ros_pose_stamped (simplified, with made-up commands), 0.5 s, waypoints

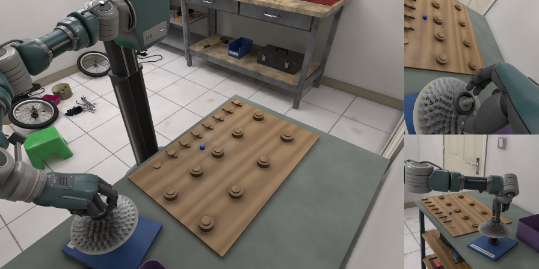R 427 -588 155, 5 7 -100, 65 75 9, 44, tips 15 17 124, 24 76 125, 6 76 125, -10 40 66, -22 39 60. Base. Camera 815 -720 653, -42 61 -67, 84 55 -4
pose: {position: {x: 0.4270, y: -0.5885, z: 0.1548}, orientation: {x: 0.348, y: 0.936, z: 0.043, w: 0.008}}
gripper: {position: 0.0443}
thumb: {thumb_x: 0.0151, thumb_y: 0.0170, thumb_z: 0.1238}
index: {index_x: 0.0235, index_y: 0.0765, index_z: 0.1253}
middle: {middle_x: 0.0062, middle_y: 0.0760, middle_z: 0.1251}
ring: {ring_x: -0.0096, ring_y: 0.0402, ring_z: 0.0661}
little: {little_x: -0.0216, little_y: 0.0390, little_z: 0.0600}
base: {forward: 0.0000, left: 0.0000, turn_left: 0.000}

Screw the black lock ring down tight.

pose: {position: {x: 0.4249, y: -0.5882, z: 0.1520}, orientation: {x: 0.343, y: 0.938, z: 0.041, w: 0.007}}
gripper: {position: 0.0441}
thumb: {thumb_x: 0.0149, thumb_y: 0.0166, thumb_z: 0.1239}
index: {index_x: 0.0236, index_y: 0.0767, index_z: 0.1254}
little: {little_x: -0.0212, little_y: 0.0395, little_z: 0.0595}
